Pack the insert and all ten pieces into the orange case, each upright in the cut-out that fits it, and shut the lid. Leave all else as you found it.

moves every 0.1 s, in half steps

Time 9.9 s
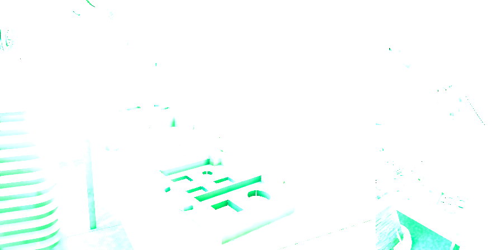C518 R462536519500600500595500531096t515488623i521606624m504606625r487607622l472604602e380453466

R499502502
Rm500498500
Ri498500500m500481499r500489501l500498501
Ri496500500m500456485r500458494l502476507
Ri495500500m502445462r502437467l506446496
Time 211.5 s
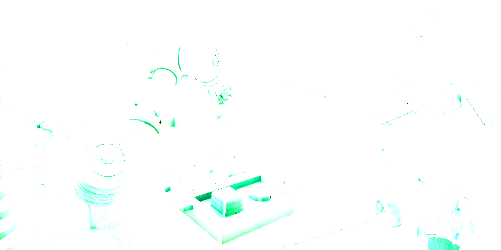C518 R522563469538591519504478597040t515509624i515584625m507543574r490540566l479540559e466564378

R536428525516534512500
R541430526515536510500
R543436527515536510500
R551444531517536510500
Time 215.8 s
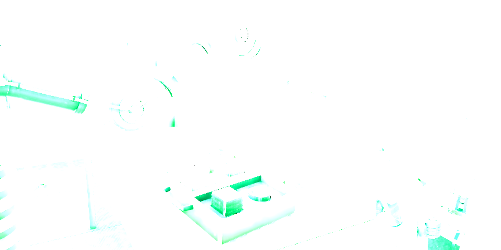C518 R563544493541587528572450548080t515501624i521595626m504597625r487597622l472597606e464552434

R506546507t500512500i500490500m500488500r500489500l500490503
R494546500t500507500i500488500m500488500r500489500l500491502
R483540492t500506500i500490500m500488500r500489500l500490502
R475524484t500504500i500496500m500495500r500496500l500493501
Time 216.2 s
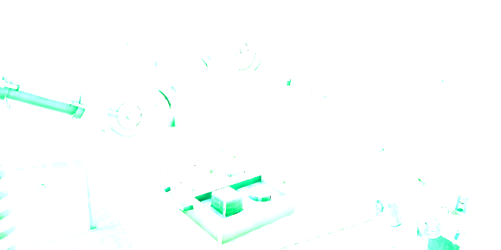C518 R564553493542587527572450548057t515511624i521582625m504583625r488584622l472586609e463557432

R467506478502500499500i500499500m500499500r500496500l500496500
R459494474t501517498i500492499m500497499r500494500l500496500
R457490473501500498500t502530493i500483497m500493498l500499500
R454490471t503534491i499481497m500491498r500495499l500497500
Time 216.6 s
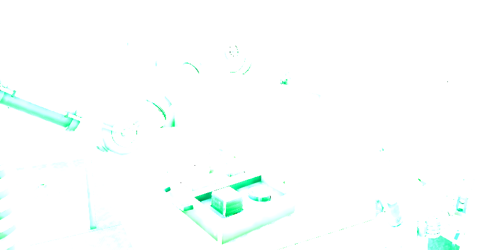C518 R557552489544586528572448547035t516527623i521576625m504578624r488578622l472582609e461565426

R451494468502500499500t499487502i500504501m500501501r500501500l501500500
R448492465501500498500i500513502m500505502r500503500l500501500
R444494464501498498500i501515502
R440498463501498498500
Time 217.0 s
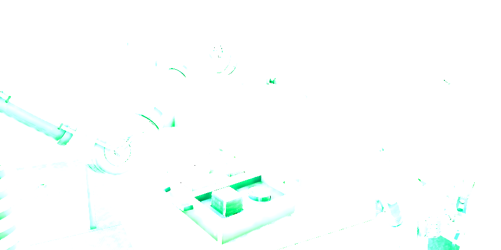C518 R548551483545585529571447546044t515520624i521579625m504578625r488579622l473582609e459572416

R437504460503500497500i501500500
R432512457503500497500i500498500l500499500
R426518452503500497500
R423528447503500497500
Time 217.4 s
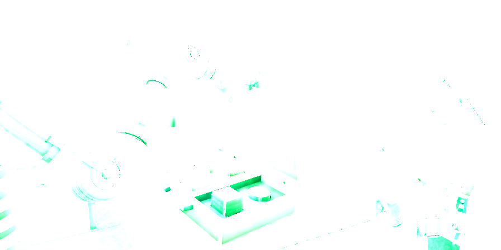C518 R536552475547583531569444546051t515514625i521580626m504580626r488580622l472582609e456579399

R421536448503500495500i500499500
R421546450
R424556453501500498500
R431562455
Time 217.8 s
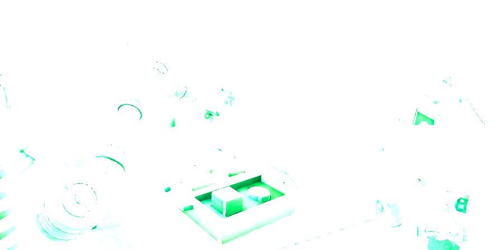C518 R518561463549581532568441544051t515513625i521579626m504580626r488580622l473582609e451579373

R437570460t500501500
R440578463t500502500
R448584469
R457586475
